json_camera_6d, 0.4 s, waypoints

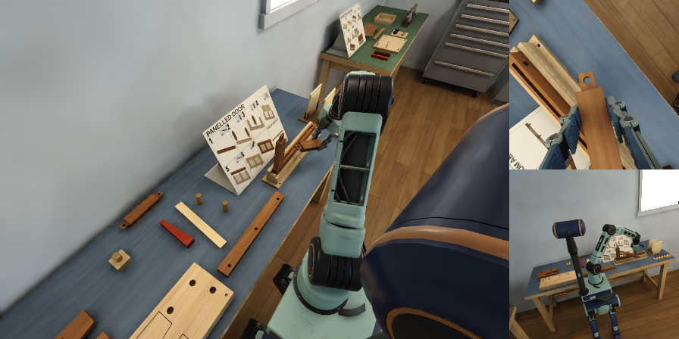R 273 -116 1055, -15 48 86, 47 80 -37, 39. Base. Camera 835, 1 -67 -74
{"arm": {"position": [0.273, -0.116, 1.055], "rotation": [0.869, -0.350, 0.349, 0.471, 0.802, -0.368], "gripper": 0.039}, "base": [0.000, 0.000, 0.000]}

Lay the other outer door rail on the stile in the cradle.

{"arm": {"position": [0.272, -0.137, 1.059], "rotation": [0.897, 0.097, 0.430, 0.100, 0.905, -0.413], "gripper": 0.029}, "base": [0.000, 0.000, 0.000]}
